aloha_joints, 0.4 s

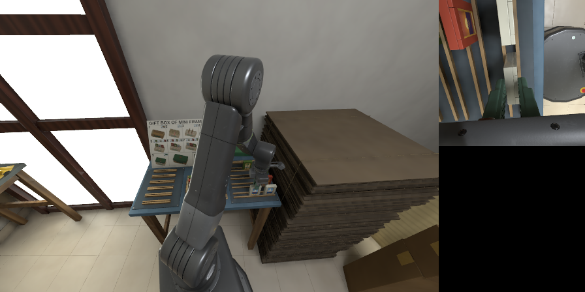R joints 51 35 104 0 41 55, 265 -357 911, 0 0 -100, -96 28 0, 15. Torso joints 478. Base. Camera -89 -32 1530, 73 -26 -63, -34 -94 0
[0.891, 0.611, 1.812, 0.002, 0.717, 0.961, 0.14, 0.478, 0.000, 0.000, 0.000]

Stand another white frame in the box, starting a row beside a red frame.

[0.864, 0.454, 1.773, 0.002, 0.915, 0.988, 0.08, 0.478, 0.000, 0.000, 0.000]
